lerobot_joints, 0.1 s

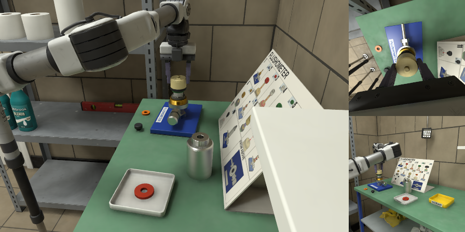R joints 13 107 -88 89 -74 92 -14, 705 297 158, 1 1 -100, 100 0 1, 53. Torso joints 568. Base. Camera 786 -557 477, -10 88 -47, 99 11 -1
{"j1.pos": 13.3, "j2.pos": 106.7, "j3.pos": -87.5, "j4.pos": 88.6, "j5.pos": -73.7, "j6.pos": 92.2, "j7.pos": -13.9, "grip.pos": 48, "t1.pos": 568.2, "forward.pos": 0.0, "left.pos": 0.0, "turn_left.pos": 0.0}

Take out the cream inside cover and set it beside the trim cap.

{"j1.pos": 13.3, "j2.pos": 107.2, "j3.pos": -87.1, "j4.pos": 88.2, "j5.pos": -73.2, "j6.pos": 92.8, "j7.pos": -14.1, "grip.pos": 38, "t1.pos": 568.3, "forward.pos": 0.0, "left.pos": -0.1, "turn_left.pos": 0.0}
